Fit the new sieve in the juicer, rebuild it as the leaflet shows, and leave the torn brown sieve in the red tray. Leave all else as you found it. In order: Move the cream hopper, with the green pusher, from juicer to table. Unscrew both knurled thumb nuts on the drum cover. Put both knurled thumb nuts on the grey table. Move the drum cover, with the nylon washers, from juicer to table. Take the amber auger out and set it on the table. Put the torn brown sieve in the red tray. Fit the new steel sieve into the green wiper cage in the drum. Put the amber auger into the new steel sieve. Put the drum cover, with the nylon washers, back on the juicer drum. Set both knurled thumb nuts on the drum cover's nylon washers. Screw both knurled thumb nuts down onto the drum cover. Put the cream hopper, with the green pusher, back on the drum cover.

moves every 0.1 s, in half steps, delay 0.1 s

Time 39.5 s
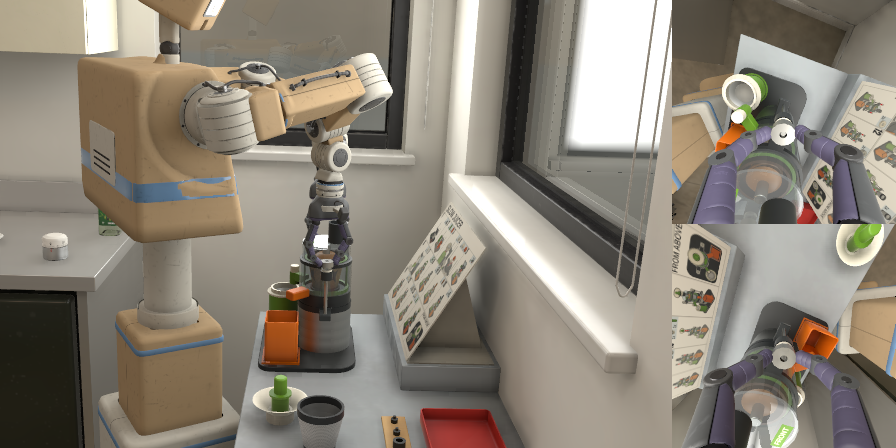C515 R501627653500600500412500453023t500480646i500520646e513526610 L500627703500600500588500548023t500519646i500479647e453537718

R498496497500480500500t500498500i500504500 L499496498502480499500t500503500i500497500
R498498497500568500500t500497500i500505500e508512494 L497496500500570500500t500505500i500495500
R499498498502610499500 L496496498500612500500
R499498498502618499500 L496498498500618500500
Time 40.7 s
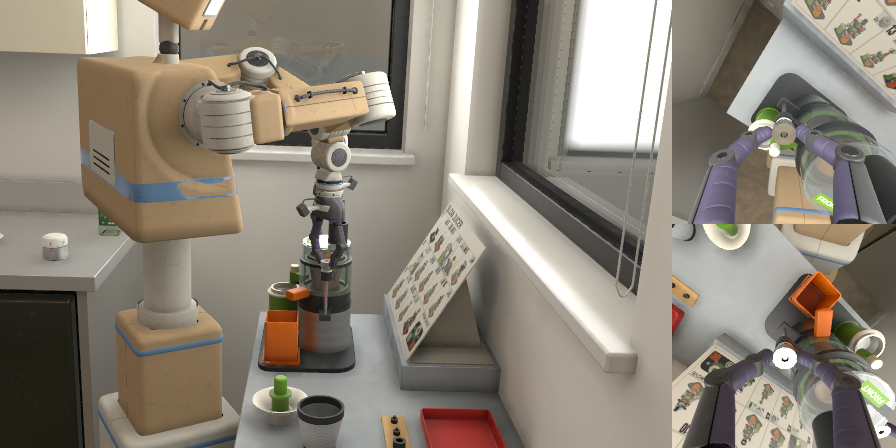C515 R501627653500600500436500577024t500480646i500521646e516533608 L500627703500600500564500423024t500521646i500480647e453529715

hold
Rt500511496i500484494 Lt500488496i500516494
R499496498500492500500 L497496500499492498500
R499496498500450500500 L497496500499450498500
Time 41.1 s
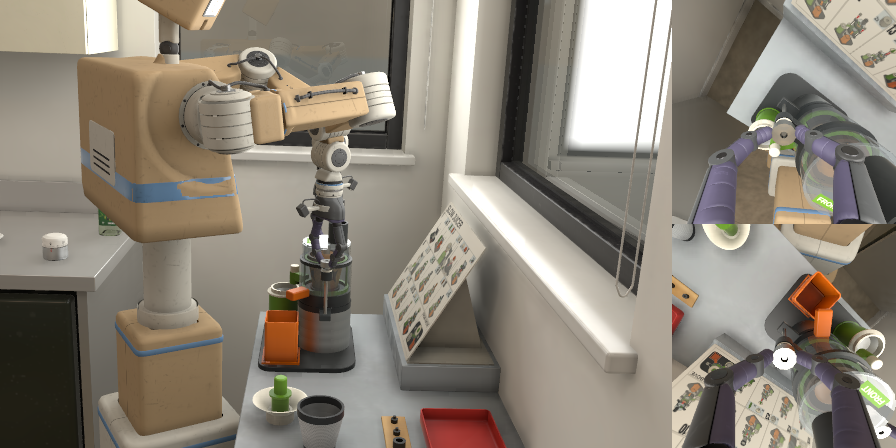C515 R501627653500600500435500576023t500481646i500520646e516533608 L500627703500600500565500424023t500520646i500480646e453529715

R499498498500406500500 L497496500500406500500
R497496500500384500500 L496496498500384500500
R497496500502380499500 L498496497500380500500
R497496500502380499500e487472509 L499496498500380500500
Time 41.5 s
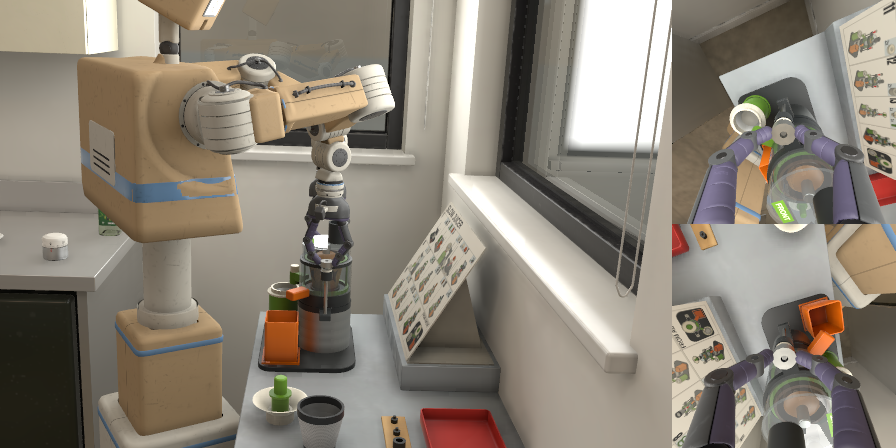C515 R501627653500600500402500518023t500481646i500520646e515530609 L500627703500600500598500482022t500519646i500480646e453533718

R496498498500380500500t500508497i500488496 L496496498500380500500t500492497i500513496
R496496498500378500500t500503499i500496499 L496496498500378500500t500498499i500505499e503512498
R496496498500396500500t500499500i500501500 L498496497500396500500t500502500i500499500
R496498498500482500500t500498500i500504500 L498498497500482500500t500503500i500497500
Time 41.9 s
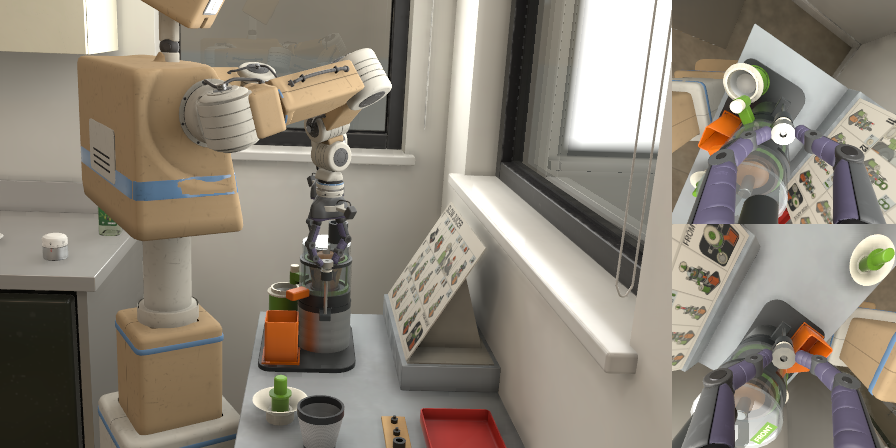C515 R501626653500600500424500435024t500479646i500520646e513524610 L500627703500600500576500565024t500520646i500479647e452537719

R496498498500568500500t500497500i500505500 L496498498500570500500t500505500i500496499
R499498498500610500500i500503500 L497496500500612500500
R499498498500618500500 L497496500500618500500t500503500i500498500
R498498497500622500500t500498500e510526490 L496496498502620499500
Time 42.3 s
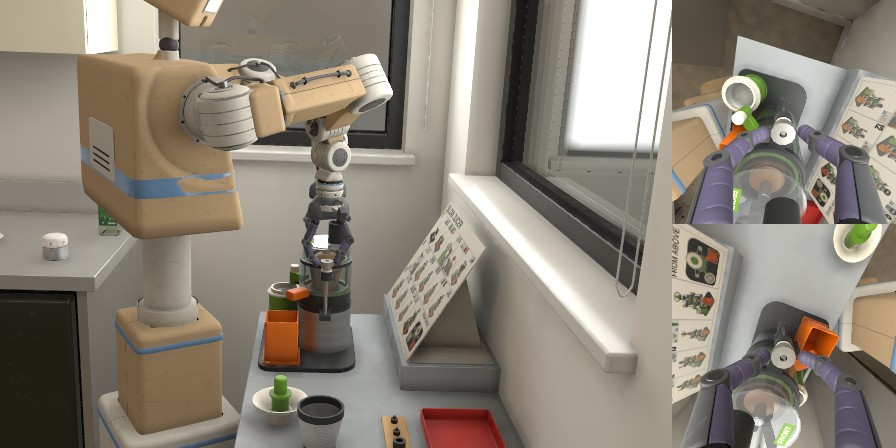C515 R501627653500600500403500477032t500476646i500524646e514526610 L500627703500600500598500522033t500525646i500475646e453535718

R498498497500620500500t500505500i500496501 L496498498502620499500t500496500i500505500
R496496498500620500500 L496498498500620500500i500510500
R499496498500610500500t500505500i500495500 L499494498500608500500t500496500i500505500
R499498498500570500500t500500499i500494500 L497496500500570500500t500496500i500499500
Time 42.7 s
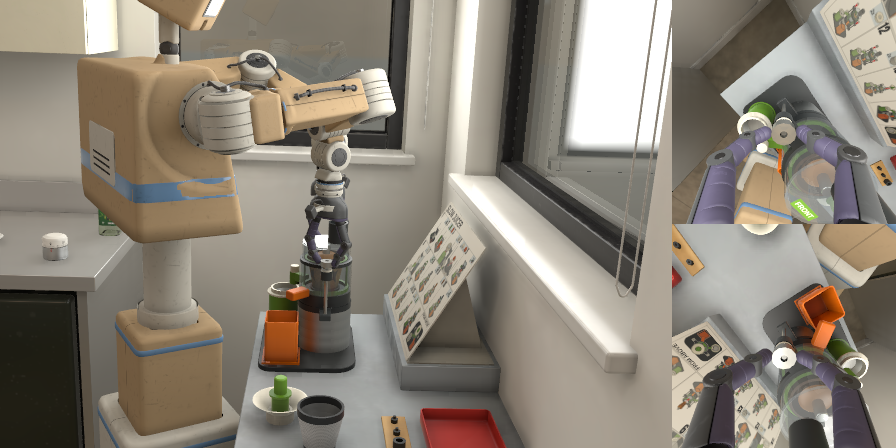C515 R501626653500600500427500569026t500479647i500522647e516533608 L500627703500600500573500431026t500522646i500479647e453529716

R499498498500518500500t500504499i500494498 L497498500500518500500t500497499i500505498
R497498500500454500500t500508498i500488496e493488507 L497498500500454500500t500494498i500512496
R499498498499406498500t500511497i500485494 L497498500500406500500t500491497i500518494
R499496498500384500500t500506498i500490497 L496496498500384500500t500490496
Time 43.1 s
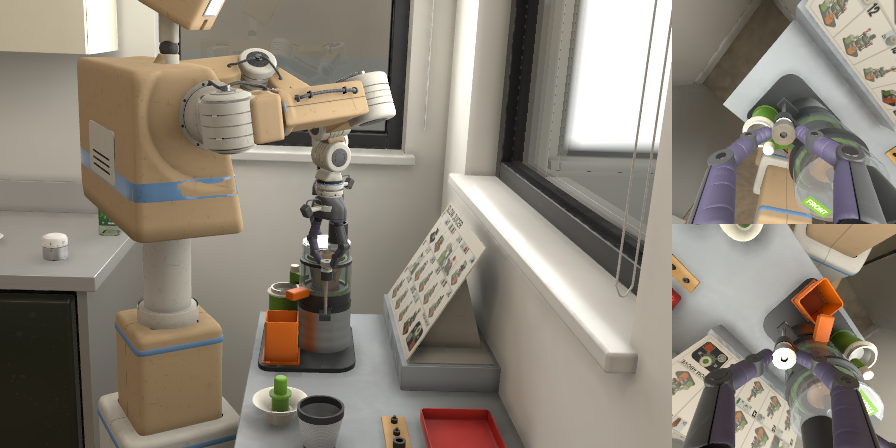C515 R501627653500600500419500558023t500480646i500520647e516533608 L500627703500600500581500442024t500520646i500480646e453529716

R497496500500382500500t500507497i500489496e490474507 L496496498500380500500i500517494
R497498500500380500500t500508497i500488496 L498498497500380500500
R496498498500378500500t500507498i500490497 L498496497500380500500t500493498i500512496
R496496498501380502500t500502499i500497499e487474506 L499496498500380500500t500498500i500504499e505512497
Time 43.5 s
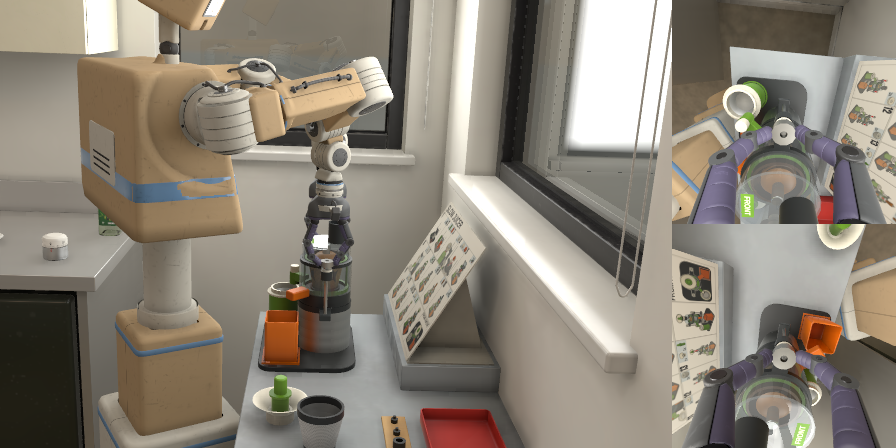C515 R501627653500600499404500474023t500480646i500520647e514527610 L500627703500600500596500527023t500520645i500480646e453535718

R496496498501398502500t500499500i500502500 L499496498502396499500t500501500i500499500
R496496498500478500500t500497500i500504500 L499496498502478499500t500503500i500497500
R498498497500568500500t500496500i500506500 L498498497500570500500t500505500i500497500
R499498498502612499500t500496500 L496498498500612500500t500503500
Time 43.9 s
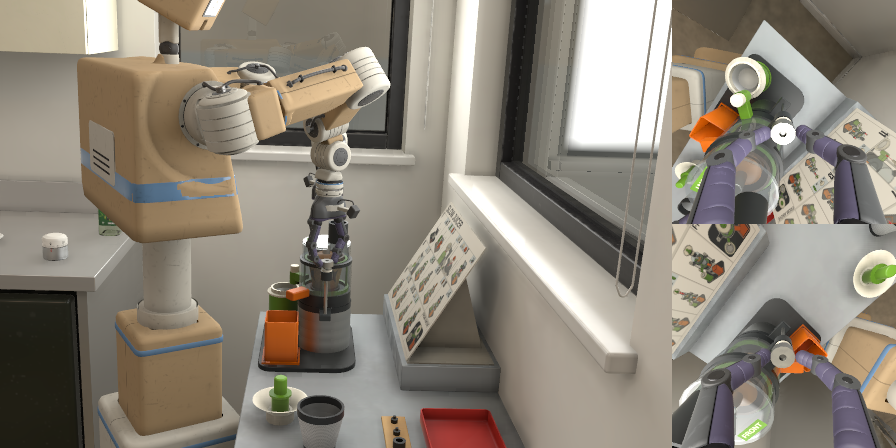C515 R501626653500600500421500438029t500476646i500522647e512523611 L500627703500600500579500562028t500522646i500477647e452537719

R499498498500620500500i500503500e509526496 L496496498500620500500
R499498498500620500500t500499500i500501500 L497496500500620500500i500499500
R498498497500618500500t500506500i500495500 L497498500500618500500t500496500i500505500
R499498498500620500500i500490500 L496498498500620500500
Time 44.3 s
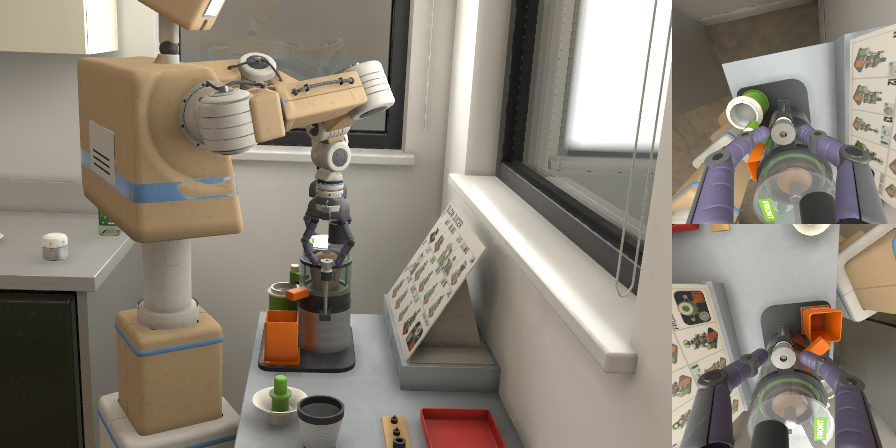C515 R501626653500600500402500522036t500474646i500526647e515529609 L500627703500600500598500478032t500524646i500476647e453532717

R499498498500612500500t500506500i500495500 L497496500500612500500t500496501i500505500
R498498497500568500500 L497496500499568498500t500500501i500502499e503498493
R498498497499518498500t500505498i500493497 L497496500499518498500t500496498i500507497
R497496500499454498500t500508497i500486495e493484507 L496498498500454500500t500491496i500513495
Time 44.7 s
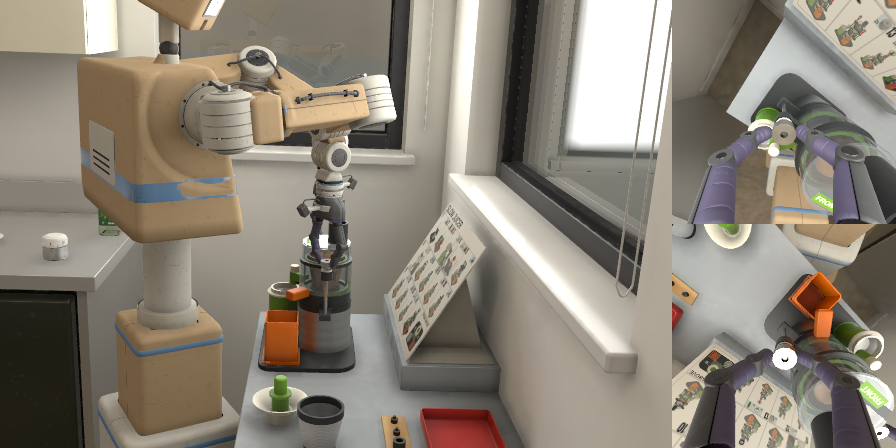C515 R501627653500600500435500576026t500480647i500522647e517534607 L500627703500600500565500424026t500522647i500479647e453528715

R497496500500406500500t500510496i500482493 L496498498500406500500t500489495i500516494
R499496498500384500500 L498496497500384500500i500515495
R499496498500382500500t500511496e490474507 L496496498500380500500t500490497i500516495
R499496498500382500500 L498496497500380500500t500491497
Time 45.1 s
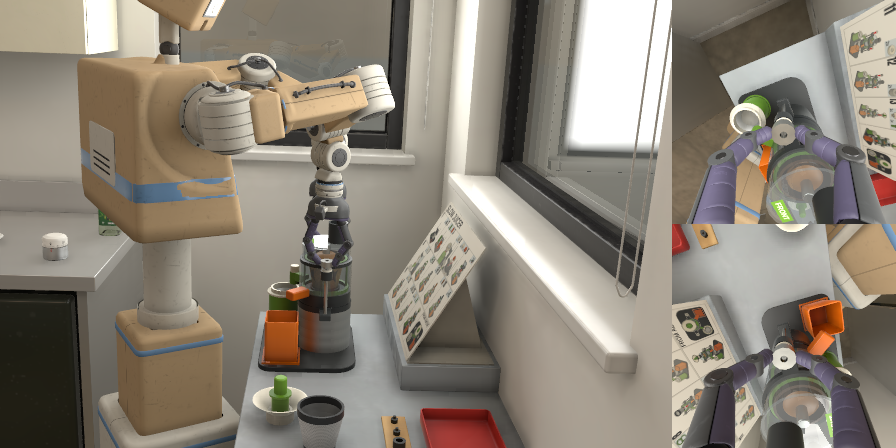C515 R501627653500600500402500518023t500480646i500520646e515530609 L500627703500600500598500482023t500520645i500480646e453532717

R496496498500380500500t500508497i500487496 L498496497500382500500t500493498i500512496
R496496498500378500500t500503499i500496499 L499496498500380500500t500498499i500504499e502514496
R496496498500396500500t500499500i500501500 L499496498500396500500t500501500i500499500
R496496498500480500500t500498500i500504500 L498496497502480499500t500503500i500497500
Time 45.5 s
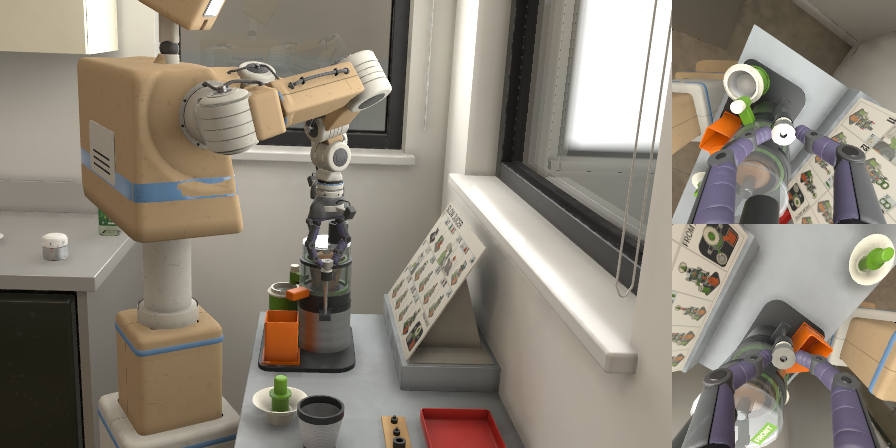C515 R501626653500600500430500429025t500478646i500520647e512523611 L500626703500600499570500571025t500520645i500478647e452537719

R498498497500570500500t500496500i500505500e507514495 L498498497502570499500t500503500
R499498498500612500500i500504500 L499498498500610500500
R499496498500620500500 L497496500500620500500
R499498498500620500500 L497496500500620500500
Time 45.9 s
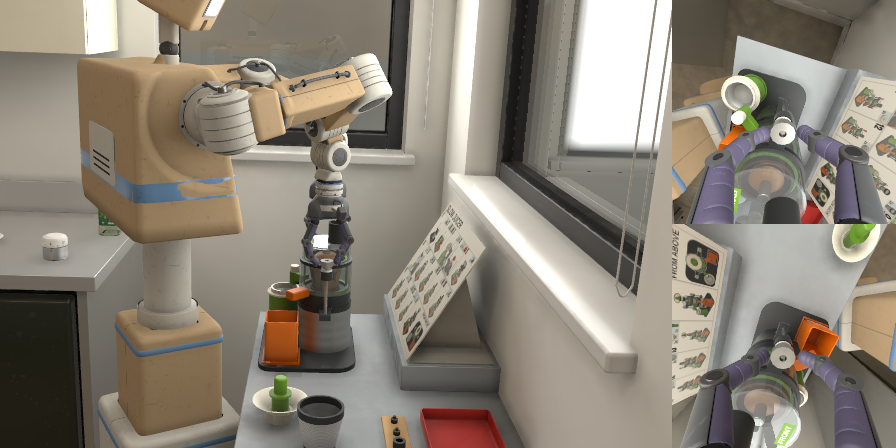C515 R501626653500600500402500478033t500475646i500524646e513526610 L500627703500600500597500523030t500523645i500477646e453535718

R498498497500620500500t500506500i500495500e511524492 L496498498500620500500t500497501i500505500
R498498497500620500500i500495500 L496496498500620500500
R499498498500610500500t500506500i500495500 L497496500502610499500t500496500
R499498498500568500500t500501499i500499500 L496498498500568500500t500499500i500501500
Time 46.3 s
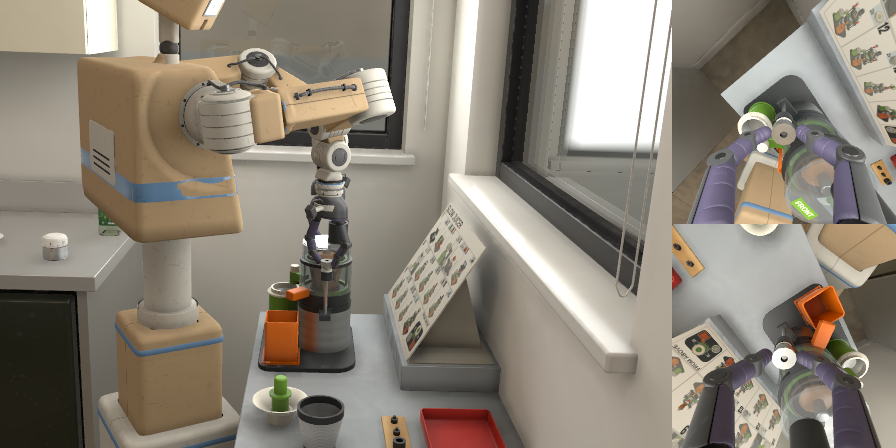C515 R501626653500600500421500562026t500479647i500522647e516531608 L500626703500600500579500438026t500522646i500479647e453530716

R499498498500526500500t500505498i500494498 L496498498500526500500t500495498i500507498
Rt500508497i500487496 Lt500491497i500513496
Rt500506498i500490497 L497496500t500492497i500512496
Rt500504499i500492498 L497496500t500496499i500507498
Ri500493498
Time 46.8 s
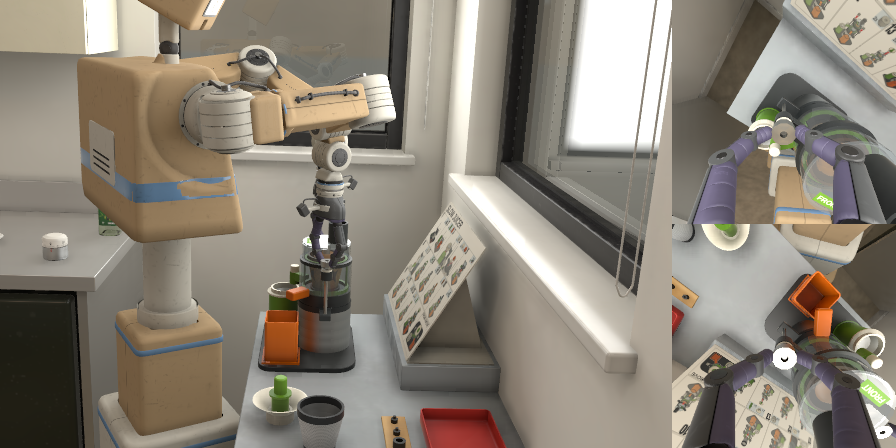C515 R501627653499600500436500577024t500480646i500521646e516534608 L500627703500600500564500423023t500520646i500480647e453528715

R497496500500490497500 L497496500500490500500
R497496500502450499500 L497496500500450500500
R499496498500406500500e493476505 L497496500500406500500
R498498497500386500500 L499496498500386500500
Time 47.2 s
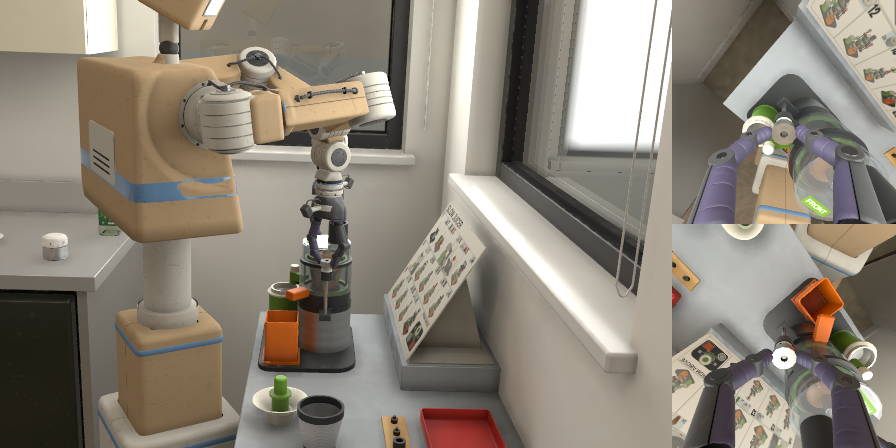C515 R501626653500600500413500549024t500480646i500521646e516531608 L500626703500600500587500451024t500521646i500480647e453530716

R496496498500380500500t500506498i500492497 L496498498500380500500t500494498i500508497
R496496498500380500500t500507498i500490497 L496496498502380499500t500494498i500510497
R496498498500378500500t500506498i500492498e487472509 L496496498500380500500t500495498i500508497
R496496498500378500500t500502499i500498499 L498496497500378500500t500498499i500503499e503518498
